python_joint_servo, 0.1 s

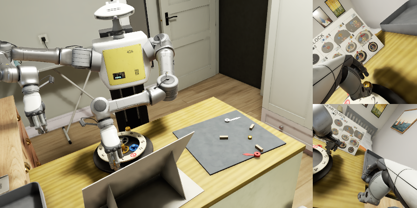R joints 107 107 -106 115 -92 50 -148, 522 -418 208, 0 1 -100, 100 0 0, 38, tips 14 23 134, 26 78 135, 7 78 136, -11 43 71. L joints 77 5 -71 77 37 -93 93, 680 -170 63, -1 0 -100, -98 -18 1, 31, tips 14 -26 134, 26 -73 135, 7 -74 135, -11 -44 71. Torso joints 677. Base. Camera 1544 -124 762, -86 16 -48, 25 96 -11
right.servo_j([1.876, 1.865, -1.854, 2.005, -1.614, 0.880, -2.585])
right.gripper.move(0.038)
right.move_thumb(0.014, 0.023, 0.134)
right.move_index(0.026, 0.078, 0.135)
right.move_middle(0.007, 0.078, 0.136)
right.move_ring(-0.011, 0.043, 0.071)
left.servo_j([1.346, 0.087, -1.234, 1.337, 0.644, -1.624, 1.627])
left.gripper.move(0.031)
left.move_thumb(0.014, -0.026, 0.134)
left.move_index(0.026, -0.073, 0.135)
left.move_middle(0.007, -0.074, 0.135)
left.move_ring(-0.011, -0.044, 0.071)
torso.move(0.677)
base.move(0.000, 0.000, 0.000)

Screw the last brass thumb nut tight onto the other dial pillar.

right.servo_j([1.876, 1.864, -1.855, 2.003, -1.613, 0.880, -2.586])
right.move_middle(0.007, 0.079, 0.136)
right.move_ring(-0.011, 0.043, 0.070)
left.servo_j([1.327, 0.123, -1.229, 1.383, 0.635, -1.635, 1.624])
left.gripper.move(0.029)
left.move_thumb(0.015, -0.028, 0.133)
left.move_middle(0.007, -0.073, 0.136)
left.move_ring(-0.011, -0.044, 0.070)
